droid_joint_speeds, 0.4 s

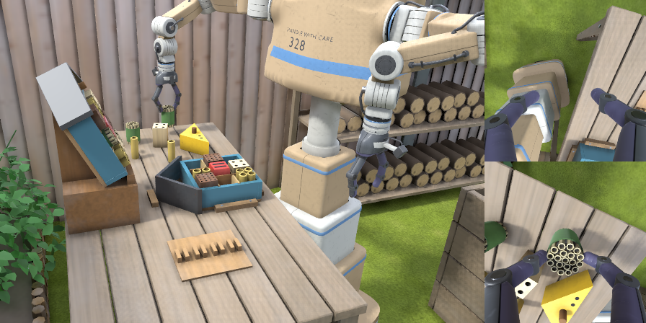R joints 92 98 -119 96 -62 -3 -89, 185 -603 111, 0 0 -100, -100 7 0, 44, tips 0 -31 145, 0 30 146. L joints 105 54 -119 126 -71 -2 -29, 299 330 190, 0 0 -100, 99 -15 0, 68, tips 0 42 146, 0 -42 146. Torso joints 611. Base. Camera 1210 781 715, -65 -62 -44, -70 71 4

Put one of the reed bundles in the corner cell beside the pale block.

[0.11, 0.02, 0.48, 0.82, -0.64, -0.10, 0.65, 0.77, 0.000, 0.000, 0.000, 0.000, -0.002, 0.000, 0.00, -0.01, 0.00, -0.01, 0.00, 0.00, 0.00, 0.46, 0.000, 0.000, 0.000, 0.000, 0.000, 0.000, 0.000, 0.000, 0.000, 0.000]
